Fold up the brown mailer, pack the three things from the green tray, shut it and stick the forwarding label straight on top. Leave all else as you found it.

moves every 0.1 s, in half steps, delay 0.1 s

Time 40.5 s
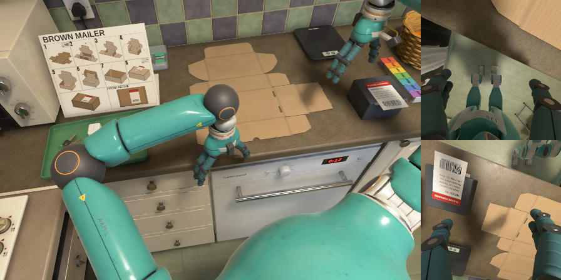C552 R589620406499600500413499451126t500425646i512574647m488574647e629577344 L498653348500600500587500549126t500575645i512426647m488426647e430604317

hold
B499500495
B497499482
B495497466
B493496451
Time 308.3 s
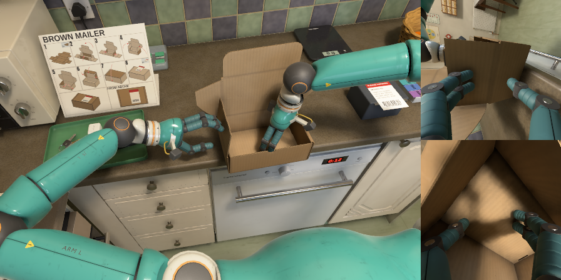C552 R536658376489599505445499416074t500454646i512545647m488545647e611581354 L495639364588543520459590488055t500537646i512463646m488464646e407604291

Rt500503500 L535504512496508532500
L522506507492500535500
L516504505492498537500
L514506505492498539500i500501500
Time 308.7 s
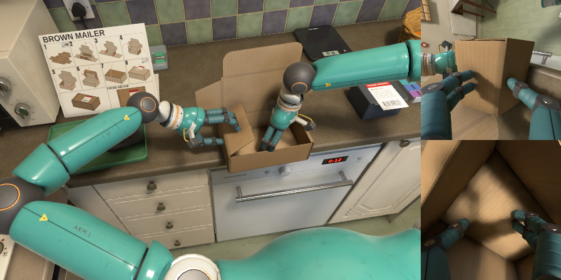C552 R536658376489599505446498416074t500454645i512545647m488545647e611581354 L502640366576564514437577489055t500537646i512464646m488465646e412598301

L514510505492500539500m500498501
L512512505492500537500
Ri500507501 L512514505492500537500
L512518503492500537500
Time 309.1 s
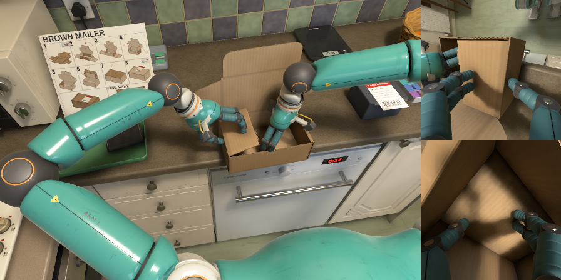C552 R536658376489599505446498416074t500454645i512545647m488545647e611581354 L504642366554583510418555485056t500538646i512464646m488464647e421590309

L512520503492498537500
L508518504494498528500e544468529
Lt500498500m500501500
L500506502498500502500
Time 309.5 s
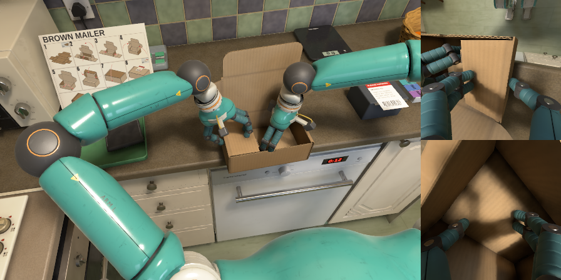C552 R536658376489599505445499416074t500454645i512545646m488545647e611581354 L505645367534594507408534483058t500539646i512465646m488463647e429583315

Lt500494499i500504500m500504499
Lt500490498i500507499m500507498
L500506500t500485497i500511498m500511498
Ri500506502 L500512500498500506500t500476494i500517497m500516497
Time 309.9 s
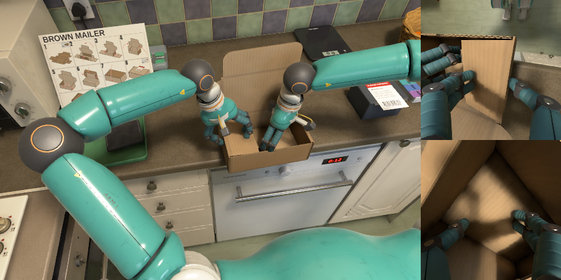C552 R536658376489599505445499416074t500454645i512545646m488545647e611581354 L505645367533594507407534483052t500537645i512467646m488467646e429583315

L500518502497500512500t500472492i500519496m500518496
L502520502497500512500t500479494i500510498m500510498
Rt500503501 L504522502497500512500t500477493i500511498m500511498
L504526502495500512500t500478494i500509498
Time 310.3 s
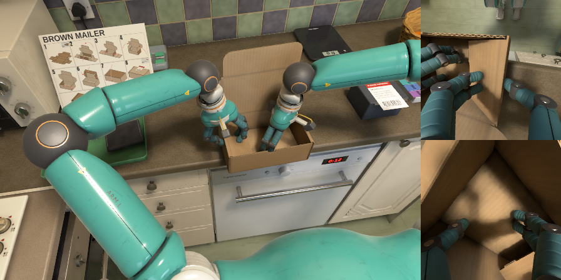C552 R536658376490599505445499416074t500453645i512544646m488545647e611581354 L503647366524597505405525483028t500526643i512480644m488481644e433582318

Ri500508502 L504528502495500512500i500510497m500510497
L506528502496500508500t500482495i500509497
L506526502498500504500m500507498
L504524502498500504500t500484494i500506498
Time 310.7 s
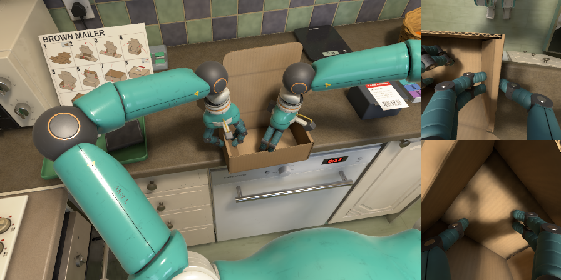C552 R536658376490599505445499416074t500453646i512544647m488545647e611581354 L502650366515599504403515482014t500519641i512488642m488488642e436581320

Rt500504500i500509501 L504524502496500504500t500484494
L500528500496500504500t500483494m500505499
L498530500496500504500t500483494i500506498m500506498
L498530500i500507498m500507498
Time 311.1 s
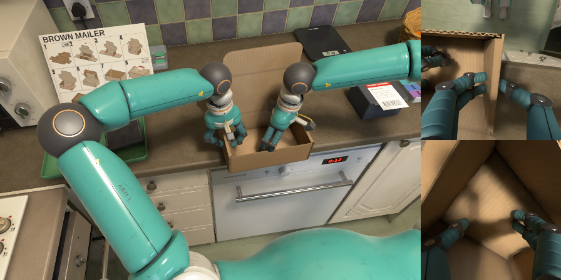C552 R536658376489599505445499416074t500454646i512545646m488545647e611581354 L502651366511599504402511482013t500517641i512487642m488486642e437580320

L496532500
hold
L494532500
hold
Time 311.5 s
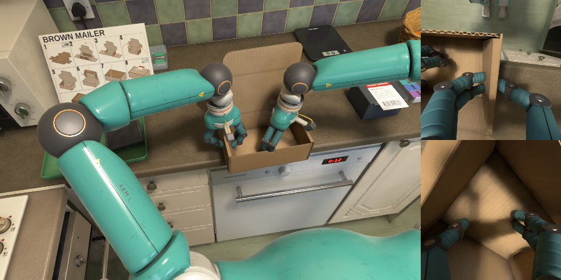C552 R536658376489599506445499416074t500454646i512545646m488545647e611581354 L501651366510599504402511482013t500516640i512485642m488485642e436580320

hold
hold
L494530500498500494500
Ri500509502 L494530498497500488500
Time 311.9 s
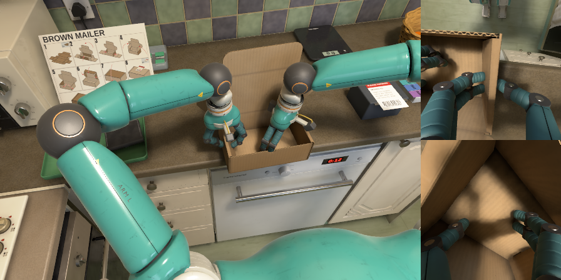C552 R536658376489599506445499416074t500454645i512545646m488545647e611581354 L501651366513599504402513482013t500515640i512485642m488484642e435581320

L492530498499500486500
L494528500499500486500
L494528500497500486500
Ri500509501 L494526500497500486500
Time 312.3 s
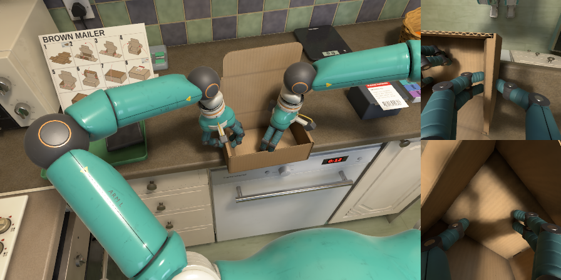C552 R536658376489599505445498416074t500454646i512545647m488545647e612581354 L501651366523597506404524483013t500513639i512483643m488483643e430584317

hold
L498526500498500498500t500486495i500516495m500516495
Lt500484495i500518495m500518495
hold
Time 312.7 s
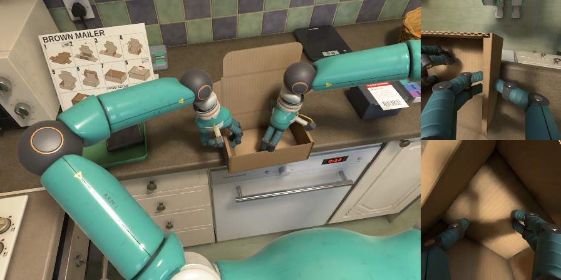C552 R536658376489599505445499416074t500454645i512545647m488545647e612581354 L500651366527596507405528483013t500512639i512482643m488482644e428585315

hold
hold
L498526500498500494500
L498524500497500488500
Ri500509501 L498524500497500486500
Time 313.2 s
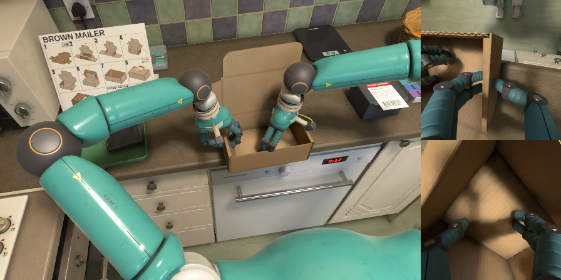C552 R536658376489599505445499416074t500454645i512545647m488545647e612581354 L500651366530595507406531483013t500512640i512482644m488482645e426586314

L498522500499500486500
L498520500499500488500
Rt500502500 L498518500499500488500
hold
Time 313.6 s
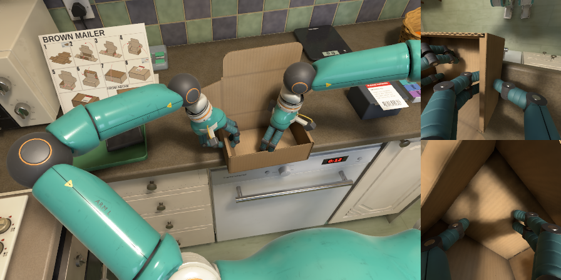C552 R536658376489599505445499416074t500454645i512545646m488545647e612581354 L500651366539592508410540484012t500511640i512481645m488481646e422589311

L500518500498498496500t500486494i500520492m500520492
hold
hold
Rt500502501
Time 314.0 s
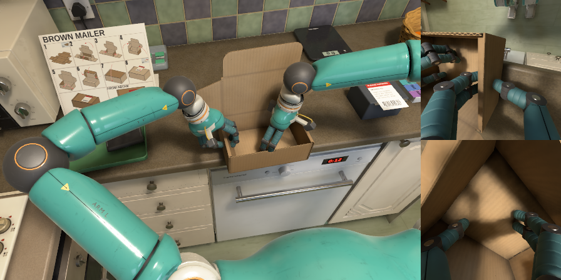C552 R536658376489599506445499416074t500454646i512545646m488545647e612581354 L500651366541591509411542484012t500510639i512481645m488481646e421590311

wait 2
L502514502
L502510500
L502508500
L502506500
L502502500
L502500502
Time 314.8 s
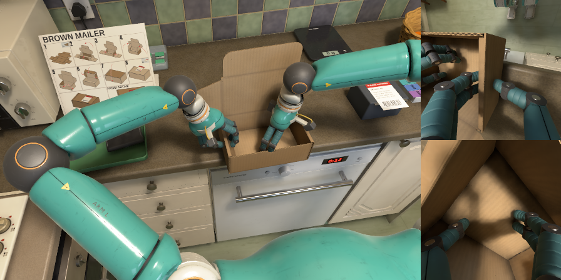C552 R536658376489599506445499416074t500454646i512545646m488545647e611581354 L500651366541591509411542483012t500511640i512482645m488482646e422589311

hold
hold
hold
Rt500501500
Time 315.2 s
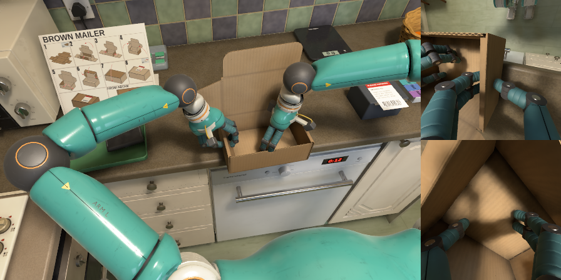C552 R536658376489599505445499416074t500454645i512545646m488545647e611581354 L500651366540591508410541483012t500512640i512483645m488483646e422589311

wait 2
L502500500500500496500
L502496500500500494500
L500494500500500492500
L500494502500500492500t500484492i500517493m500516493
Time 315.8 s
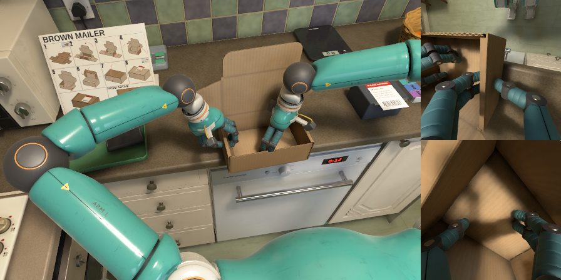C552 R536658376489599505446499416074t500454645i512545646m488545647e611581354 L500650366542590508411543483011t500512641i512484645m488484645e421590310

Lt500479490i500520492m500519492
hold
hold
Rt500500501
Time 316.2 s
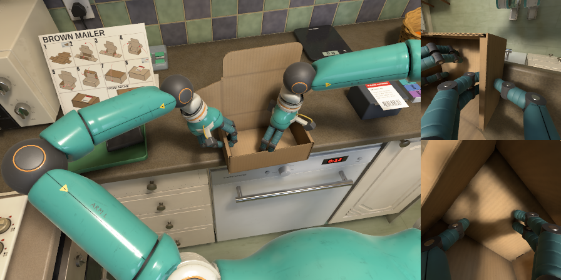C552 R536658376489599505446499416074t500454645i512545646m488545647e611581354 L500650366544590508412544484008t500512642i512486645m488486645e421590310

hold
Lt500478488i500516493m500516493
hold
hold
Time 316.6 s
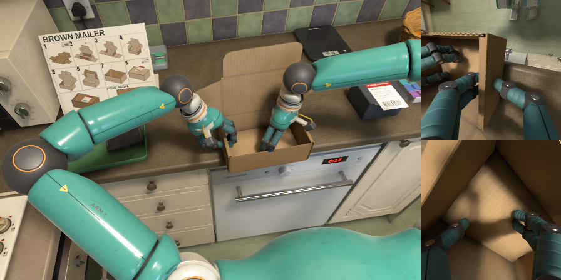C552 R536658376490599505446499416074t500454646i512545646m488545647e611581354 L500650366544590508412544484007t500512642i512487645m488487645e421590310

L504498502499500512500
L506500502496500526500e540468526
L508502502494500530500
L508504502494500532500
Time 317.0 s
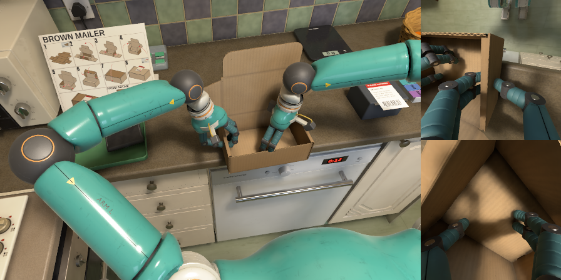C552 R536658376490599506446499416074t500454646i512545646m488545647e611582354 L500650366529596506406529483007t500512642i512488645m488488645e427585314

L506508502494500530500i500514494m500514494
L506510502494500526500
L504514502493500524500t500477486i500513495m500512495
L504516502494498526500
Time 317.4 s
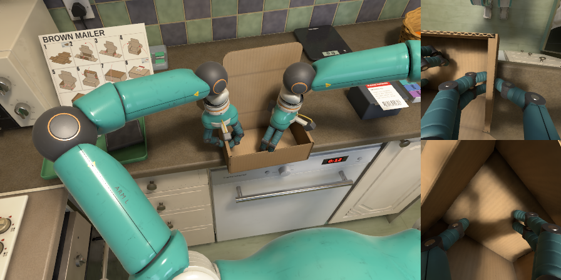C552 R536658376490599506446499416074t500454646i512545646m488545647e611581354 L501650366508600502402509482007t500513642i512489643m488489643e437580320

L504518502494498526500
L504520502493500524500t500476485i500511496m500511497
L502520502495500516500
Rt500500499 Lt500478488i500515494m500514494
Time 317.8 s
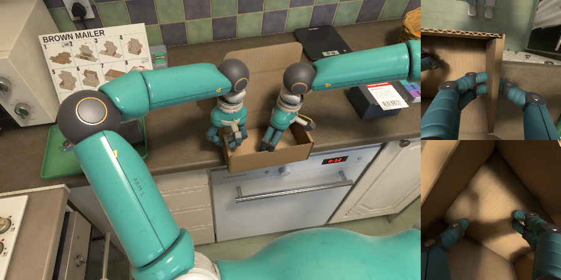C552 R536658376489599506446499416074t500454646i512545646m488545647e611582354 L501651366492600500402492482007t500514643i512490643m488489643e446577325

hold
hold
Rt500501501i500510502 L498514500499500488500
L496508500501500476500
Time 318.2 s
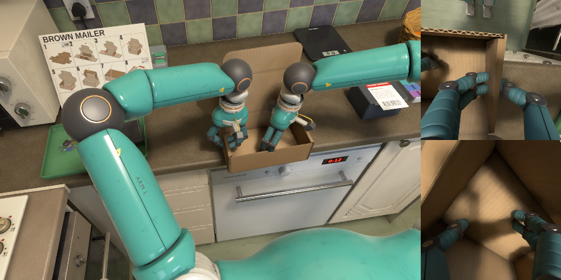C552 R536658376489599505446498416074t500454645i512545646m488545647e612582354 L501651366495600500402495482006t500514643i512491642m488490642e444578324

L494502500502500472500t500477488i500513496m500513496
L498496500504500470500i500513495
L498496500504500472500t500479489i500515493m500515494
L498498500504500474500t500478489i500516492
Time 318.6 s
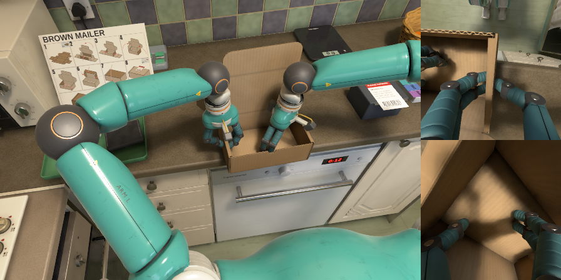C552 R536658376489599505446498416074t500454645i512545647m488545647e612582354 L500651366516599503403516482003t500511642i512491644m488491644e433582318

L498496502504500474500i500517491m500516492e462514472
L498496502504500474500
L500496502504500474500
Ri500510501 L500494502505500476500
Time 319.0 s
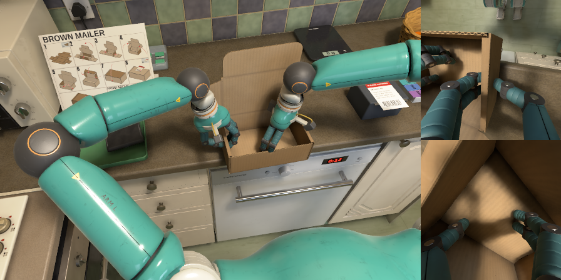C552 R536658376489599505446498416074t500454645i512545647m488545647e612581354 L500650366533594506407533483003t500511642i512490645m488490645e425586313

L500494502503500482500i500519491m500518491
L502494502
Lt500480490i500520489m500519490
Rt500500501
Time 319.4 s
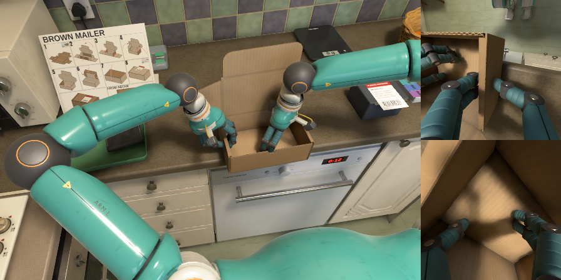C552 R536658376489599505446499416074t500454646i512545647m488545647e612581354 L500650366539592507410540483003t500511642i512490645m488490645e423588311

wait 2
L506498502497500510500
L508502504495500524500
L508506504494500528500
L506508504494500528500
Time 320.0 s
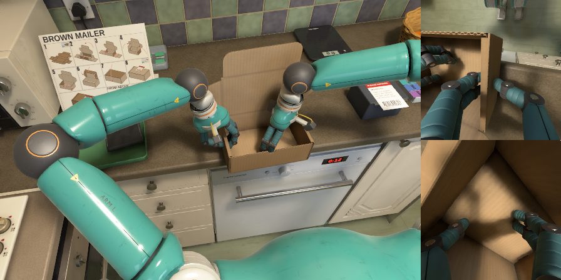C552 R536658376490599505446499416074t500454646i512545647m488545647e611581354 L500650366525597505405525483003t500511642i512491645m488491645e429584316

L506512504494500526500
L506516502495498522500
L506518502495498520500
L504522502493500520500i500517491m500516492
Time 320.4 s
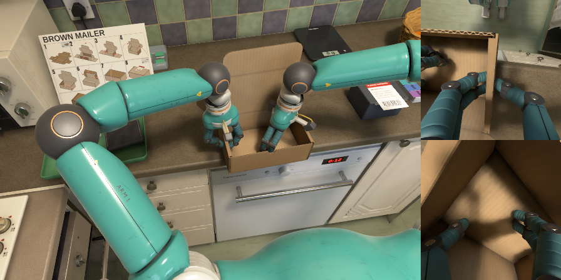C552 R536658376489599505446499416074t500454646i512545647m488545647e611581354 L500651366506600502402507482003t500512643i512492644m488492644e438580321

L504524502493500520500t500477488i500515493m500515493
Rt500500499 L504526502495500520500
L502526502495500512500
hold
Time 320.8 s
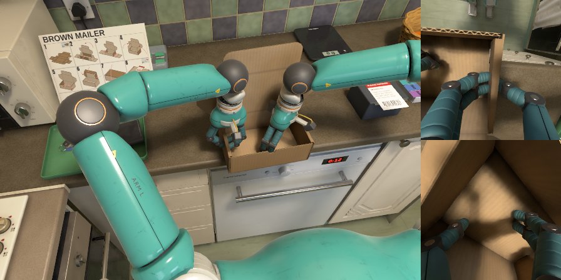C552 R536658376489599505446498416074t500453645i512545646m488545647e611582354 L501651366493600500402493482003t500513643i512493643m488493643e445577324

Ri500511501
Rt500501501
hold
Ri500512500
R502528500
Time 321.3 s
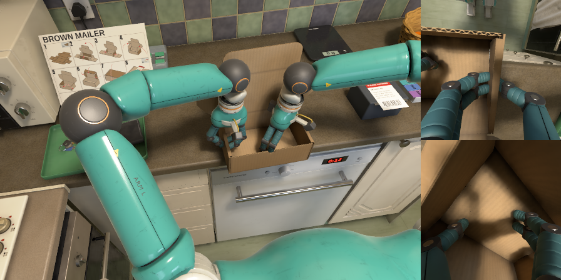C552 R536658376489599505446498416074t500454645i512545646m488545647e612582354 L501651366493600500402493482003t500513643i512493643m488493643e445577325

R502520500 L500520502498500496500
R500510498 L500514502500500492500
R500500498t500500501i500511501 L500508500500500492500
R500492500 L498504502500500492500
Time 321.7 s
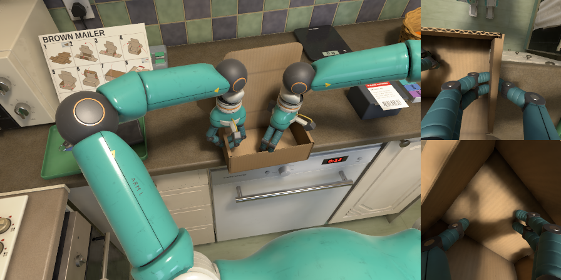C552 R536658376490599505445499416079t500454646i512553647m488545647e611581354 L501651366497600500402497482003t500513643i512492643m488492643e443578323

R499490514t500505500i500496500m500497500 L499502512500500494500
R496494526t500514498i500484499m500490499 L495502520
R494500532t500499500i500499500m500501500 L493502524
R494502532t500495500i500496500m500503500 L494504526
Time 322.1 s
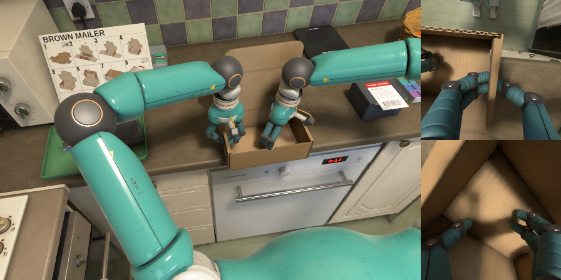C552 R535657381490599505445499416064t500462645i512546647m488540647e610582355 L500650370499600500402499482003t500512643i512492644m488491644e443579324

R494502532t500493500i500498500m500504500 L494504528
R494502530t500497500i500496500m500502500 L494502528
R495506524i500498500 L494504530i500516492m500516492
R497510518t500499500 L496504528e511502509
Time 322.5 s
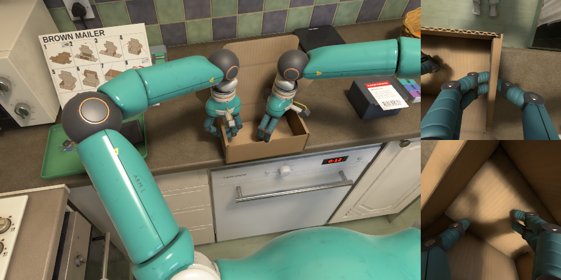C552 R534657387490599505445499416073t500455646i512545647m488544647e608584356 L499651376500600500402500482003t500512643i512492644m488491644e444581327

R499514510m500501500 L497502516
R498518502
R500520500
R500526500
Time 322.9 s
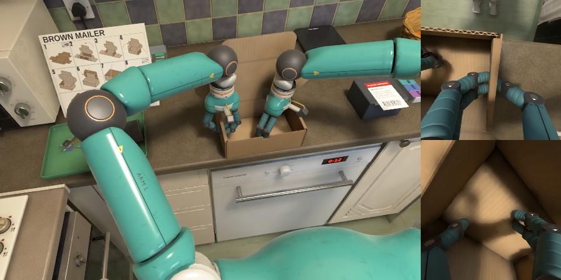C552 R533658388489599505446499416074t500454645i512545646m488545647e607585357 L499650378500600500402500482003t500512643i512492644m488491644e445581327

R500528500
hold
hold
Ri500501502 L500502502500500496500t500488494i500509496m500509496
L498502502500502494500t500501500i500501500m500501500
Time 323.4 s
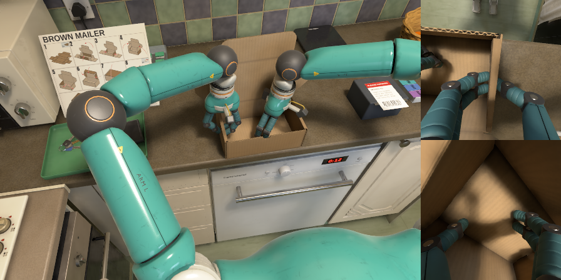C552 R533658388490599506446499416074t500453645i512544646m488545647e607585357 L499650378501600500402501482004t500512643i512492644m488491644e445581327

L498502502500502494500t500501500i500499500m500499500
Rt500502501i500502502 L498502502500500494500t500502500i500497500m500497500
L498502502502500494500t500503500i500496500m500496500
Ri500502502 L498502504502502494500t500505501i500493501m500493501
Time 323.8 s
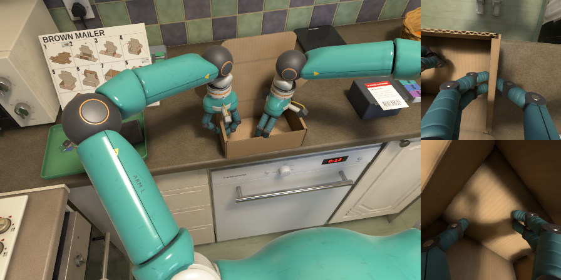C552 R533658388490599506446499416074t500453645i512544646m488545647e607585357 L499650378505600501402505483010t500515644i512489644m488488644e442582326

Lt500506501i500492501m500492501
Li500493502m500493502
Lt500503501
Rt500502501i500503503 Li500497501
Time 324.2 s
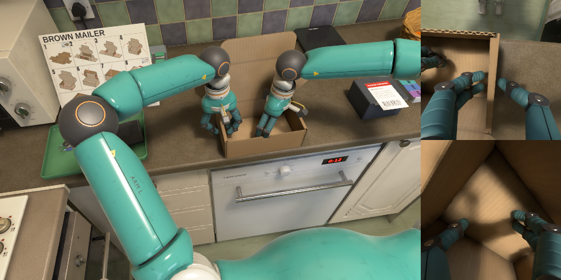C552 R533658388490599506446499416074t500453646i512544646m488545647e607585357 L499650378507600501402507483024t500521645i512480646m488480646e442582326

Lt500501501
Rt500503500 Lm500499500
L498504502
hold
Ri500503501
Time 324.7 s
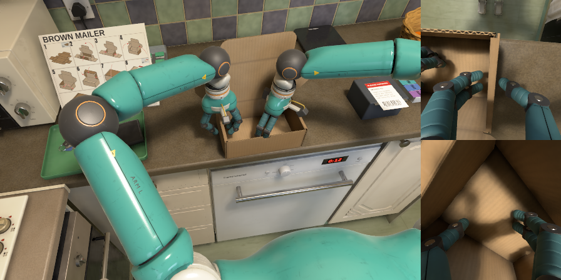C552 R533658388489599505446498416074t500454646i512545647m488545647e607586357 L499651378507600501402507483026t500522646i512479646m488479646e442582326

hold
Ri500504501
hold
R500528500 L500486502
L500458502
L498440504
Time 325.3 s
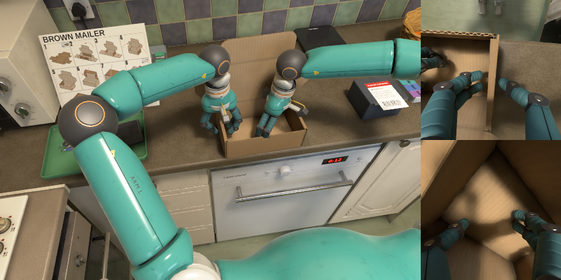C552 R533658388489599505446498416074t500454645i512545647m488545647e607586357 L499646378507600501402507484026t500522646i512479646m488479646e442581325

L496440504
L490456503
L480478503
L476500505
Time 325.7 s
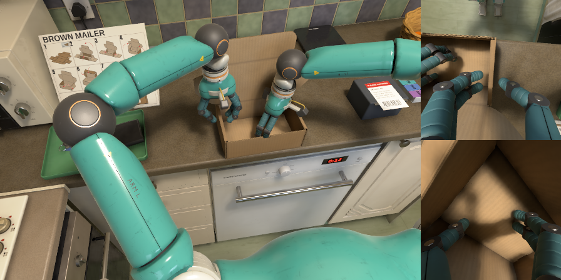C552 R533658388489599505446498416074t500454645i512545647m488545647e607586357 L496636378507600501402507483026t500522646i512479646m488479646e442578323

Rt500501501 L480514505
L486524503
L492528502
L496524504
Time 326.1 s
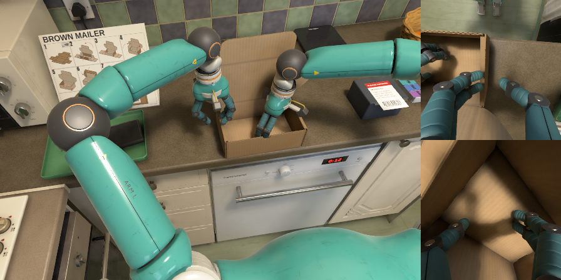C552 R533658388489599505446499416074t500454646i512545647m488545647e607585357 L494640378507600501402507483026t500522646i512479646m488479646e439580323

L498516504
Rt500501500 L492500504500500498500
L486472503500498492500i500499501m500499501
L476462501503498482500
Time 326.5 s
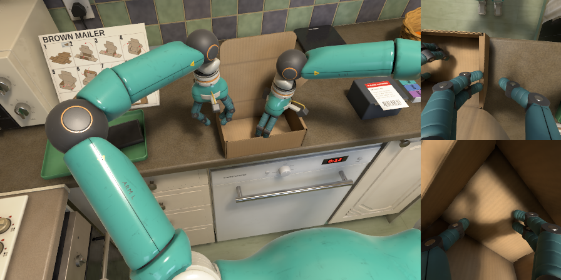C552 R533658388489599505446499416074t500454646i512545647m488545647e607585357 L493638379510599502402510483026t500522646i512478647m488478646e438580321

L466478500506498472500
Ri500503501 L458498500506498464500
L458504502506498462500e437534452
L458502504508498463500
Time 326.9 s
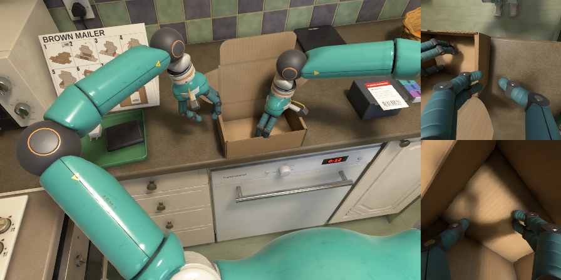C552 R533658388489599505446499416074t500454645i512545646m488545647e607585357 L485635378535594507408535483026t500522646i512479647m488479647e425586312

L460502508508498463500
L463502512508498461500
L465500518506498462500
L467498522506498462500
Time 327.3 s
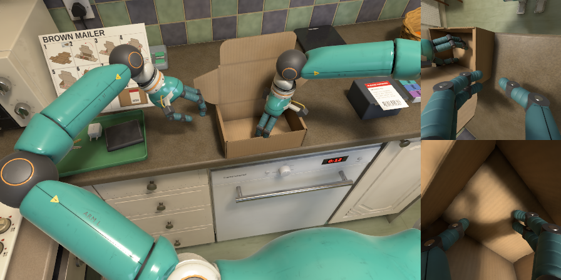C552 R533658388489599505446499416074t500454645i512545646m488545647e607586357 L478634381559579513422561484026t500522646i512479647m488479647e415594304

L467498526508498463500
L470498536508498467500
L473500552504498474500
Ri500503502 L482502569503500482500
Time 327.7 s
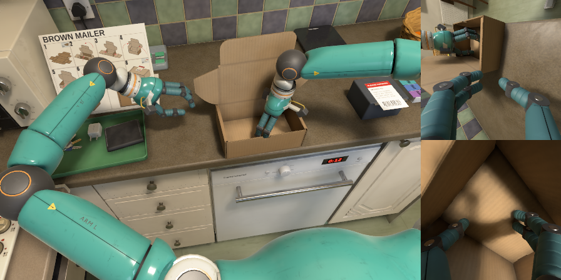C552 R533658388489599505446499416074t500454645i512545646m488545647e607586357 L471633388577562517440579487026t500522646i512479647m488479647e413601305

L497502582
L520502565
L548504525500498500500e519490523
L547502481500496500500
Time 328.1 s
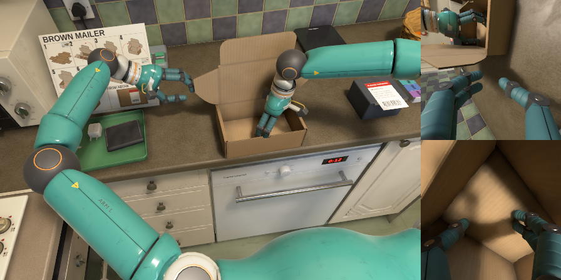C552 R533658388489599505446499416074t500454645i512545646m488545647e607586357 L476633400579559517443581487026t500522646i512479647m488479647e420602317

Rt500500501 L523502445
L510506429500496500500
L518512429500494500500
L538514438500492500500
